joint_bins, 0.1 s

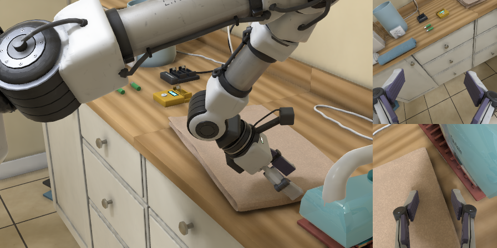R joints 129 57 133 -150 -75 -10, 404 -544 889, 34 -64 -69, -94 -30 -19, 56. L joints 133 43 94 54 -46 22, 619 344 1035, 48 -75 -45, -87 -35 -35, 96. Torso joints 684. Camera -529 -608 1428, 88 25 -42, 26 -96 -2

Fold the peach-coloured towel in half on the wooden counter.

125 127 127 127 129 131 148 128 128 128 128 128 128 255 128
